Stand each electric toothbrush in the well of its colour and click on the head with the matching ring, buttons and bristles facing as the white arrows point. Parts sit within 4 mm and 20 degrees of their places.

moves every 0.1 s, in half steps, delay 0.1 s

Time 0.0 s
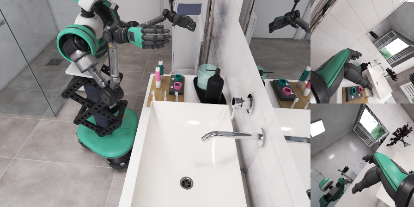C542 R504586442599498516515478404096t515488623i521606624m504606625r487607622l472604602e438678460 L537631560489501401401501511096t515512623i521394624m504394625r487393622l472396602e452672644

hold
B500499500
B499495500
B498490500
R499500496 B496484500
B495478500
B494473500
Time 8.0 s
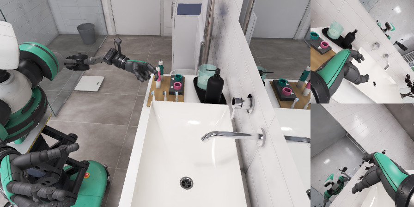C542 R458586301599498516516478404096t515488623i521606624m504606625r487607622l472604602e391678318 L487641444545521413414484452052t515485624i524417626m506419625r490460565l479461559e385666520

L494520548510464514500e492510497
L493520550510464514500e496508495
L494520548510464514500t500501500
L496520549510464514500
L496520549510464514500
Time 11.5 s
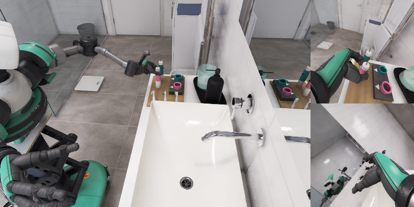C542 R458586301599498516516478404096t515488623i521606624m504606625r487607622l472604602e391678318 L496672502572567521528500404030t515478624i524433626m507432625r490460566l479461559e404640520

Lt500495500i500506500m500505500
Lt500495500i500506500m500505500
Lt499500500i500502500m500505500
Li500501499m500503500
Lt500490498i499506498m499503498r500500499l500500499
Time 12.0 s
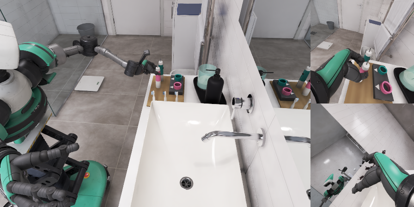C542 R458586301599498516516478404096t515488623i521606624m504606625r487607622l472604602e391678318 L496672502572567521528500404023t515477625i524438626m507438626r490460566l479461559e404640520

Lt502479495i499510497m499506497r500500497l500500497
Lt503473492i498512496m499509495l501500497
L501488498t502475492i498513496r500500497
L501464498500502500500i497514495m500511495r500500497l501499498
L507452500500512500500l501500498e495474509
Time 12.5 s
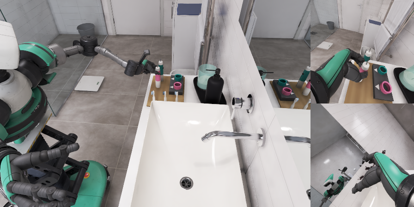C542 R458586301599498516516478404096t515488623i521606624m504606625r487607622l472604602e391678318 L496670502572567521527500404020t514473624i524439626m506438625r490460562l479461556e404639520

L514458499500524500500t503476492r500500497l500500498e482476517
L520472498500534500500r500500497l500500498
L524482496500538500500
L525488497500540500500r500499497l500499498
L525490497500540500500
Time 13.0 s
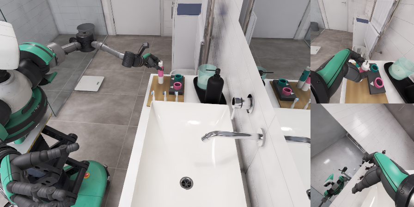C542 R458586301599498516516478404096t515488623i521606624m504606625r487607622l472604602e391678318 L502663501574567500500501400020t514473624i524439626m507438625r490460559l479460553e399635525

L524490496500540500500
L524488496498540499500t504476492r499499499l500499499
L525488497498540499500
L524488499500540500500
L525490497500540500500m499511496r500498499l500499499
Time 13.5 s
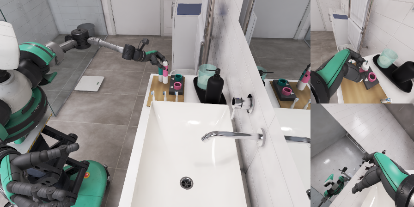C542 R458586301599498516516478404096t515488623i521606624m504606625r487607622l472604602e391678318 L508661499570567475466500406020t515473624i524439626m507438625r490459557l478459552e392633529

L526490495498540499500
L528488496498540499500
L527488498500538500500
L525488497500538500500
L526490495500540500500
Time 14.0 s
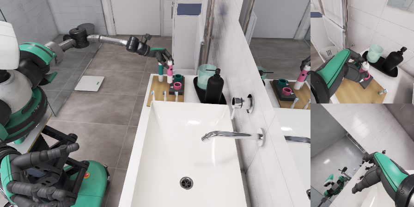C542 R458586301599498516516478404096t515488623i521606624m504606625r487607622l472604602e391678318 L514658497558567455438500421020t515473624i524439626m506438625r490457556l478458551e391632529

L528490496500540500500
L528490496500540500500
L529488495500538500500
L529488495500538500500
L528488493501538498500
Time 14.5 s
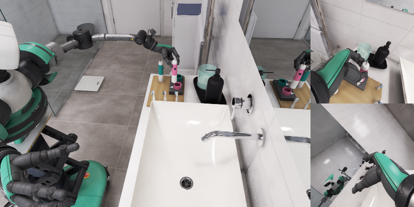C542 R458586301599498516516478404096t515488623i521606624m504606625r487607622l472604602e391678318 L521656495537568436414499449020t515473624i524439626m506438625r490457556l478458551e398633525

L526492492501538498500
L520504494498530499500
L512522496498518499500
L504528498501508498500
hold
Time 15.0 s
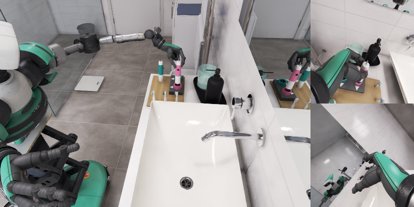C542 R458586301599498516516478404096t515488623i521606624m504606625r487607622l472604602e391678318 L525659493523567430405500469020t515473624i524439626m506438625r490457556l478458551e407636519

L498502499
hold
hold
L500500500500502500500
L500500500502504501500
L501500498502506501500
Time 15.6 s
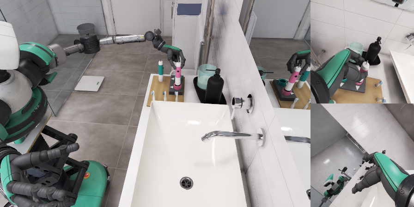C542 R458586301599498516516478404096t515488623i521606624m504606625r487607622l472604602e391678318 L525659493522567430405501470020t515473624i524439626m506438625r490457556l478458551e407637519

L501500498503506499500
L498508499
L497516501
L499522502
L499522502
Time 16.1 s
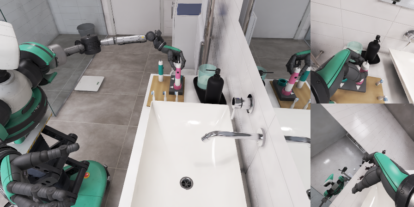C542 R458586301599498516516478404096t515488623i521606624m504606625r487607622l472604602e391678318 L525662493520568430404501473020t515473624i524439626m506438625r490457556l478458551e408638518

L500522500
L500518500
L498512499
L498504499
hold
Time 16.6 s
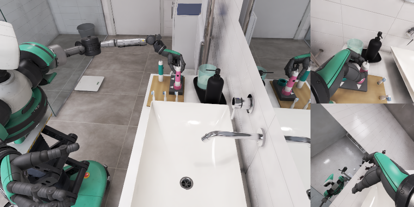C542 R458586301599498516516478404096t515488623i521606624m504606625r487607622l472604602e391678318 L525666493520568430404501473020t515473624i524439626m506438625r490457556l478458551e408639518

hold
Lt502482495i498511497m499508497
L499498502t501494499i499504499m500503499
Lt500501500i500499500m500499500
L500498504500498500500t500501500i500499500
L499498502502494501500t500501500i500498500m500498500
L498500499502486501500t500502500i500498500m500498500
L497502498499476502500t500505500i500493500m500493500r500501501l500501501
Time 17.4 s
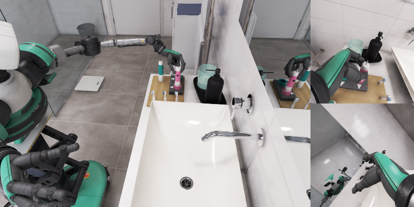C542 R458586301599498516516478404096t515488623i521606624m504606625r487607622l472604602e391678318 L525666494522569431404501471024t515476625i524436626m506436626r490457556l478458551e406639519

L495502497499466502500t500509499i500488499m500489499r500500503l501503503
L495500497500462500500i500488499m500488499r500501504l501503504
L494498494500460500500t500504500m500492500r500500505l501501505
L493500496500460500500r500502506l500500504
L495500497500460500500r500500504l500500502
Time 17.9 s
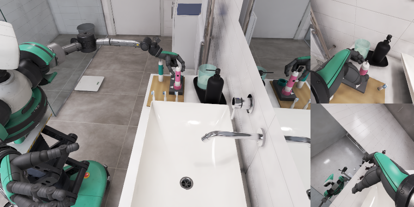C542 R458586301599498516516478404096t515488623i521606624m504606625r487607622l472604602e391678318 L525666493541569440418500443046t515484624i524423625m506423625r490458561l479461556e400635524

L497500498500458500500r500500502l500500502
L496500495498458499500r500500502
L496498495499458497500l500500502
L497498498501458498500
L498498496500458500500r500501501l501500501e525500482
